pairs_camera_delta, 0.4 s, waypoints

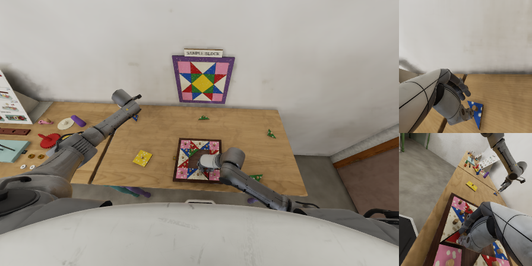R 33 198 722, 0 54 84, -94 -27 18, 4, tips 17 40 134, 25 60 136, 7 61 136, -11 46 62. L -467 -148 918, 0 54 84, 68 62 -40, 27, tips 15 -29 134, 26 -72 136, 7 -72 135, -11 -44 71. Base. Head 2 57. Camera 1558, 0 -54 -84

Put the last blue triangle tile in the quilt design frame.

R: position x=+1 y=+0 z=+1 rotation rx=+0.0 ry=+0.3 rz=+0.4 grip=-4 thumb thumb_x=+0 thumb_y=+6 thumb_z=-2 index index_x=-1 index_y=-4 index_z=-1 middle middle_x=+0 middle_y=-3 middle_z=-1 ring ring_x=+0 ring_y=+0 ring_z=+0 | L: position x=+1 y=+1 z=+2 grip=+1 thumb thumb_x=+0 thumb_y=+0 thumb_z=+0 index index_x=+0 index_y=+0 index_z=+0 middle middle_x=+0 middle_y=+0 middle_z=+0 ring ring_x=+0 ring_y=+0 ring_z=+0 | base forward=+0 left=+0 turn_left=+0.0 | head pan=-0.1 tilt=+0.0
